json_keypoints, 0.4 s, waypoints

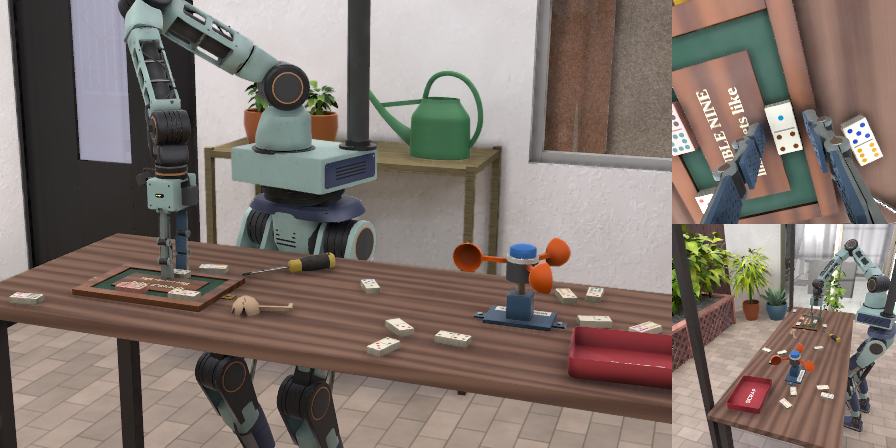R 433 44 36, 0 -1 -100, -96 -27 0, 46. Base. Camera 1741 1423 590, -78 -58 -24, -60 80 0
{"arm": {"points": [433.2, 45.2, 155.7, 464.9, 53.3, 35.7, 401.5, 35.6, 35.8]}, "base": [0.0, 0.0, 0.000]}

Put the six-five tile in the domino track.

{"arm": {"points": [430.5, 45.6, 168.3, 462.0, 54.1, 48.2, 398.8, 35.9, 48.3]}}
